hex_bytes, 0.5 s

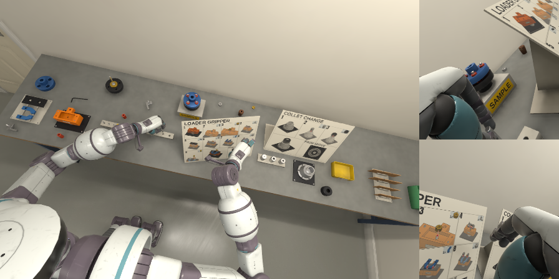R 253 923 291, 23 94 26, 63 -35 69, 119, tips 21 -14 152, 30 130 154, 6 130 155. L -163 1057 459, 22 95 21, -68 30 -67, 0, tips 21 -43 153, 25 -69 155, 9 -55 79. Base. Camera 1169, 10 93 35, 99 -11 0

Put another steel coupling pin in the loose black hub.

80080080080080080000080080080080080080080080080080178C6B7800800800FFF800800800800800800800800800800800800
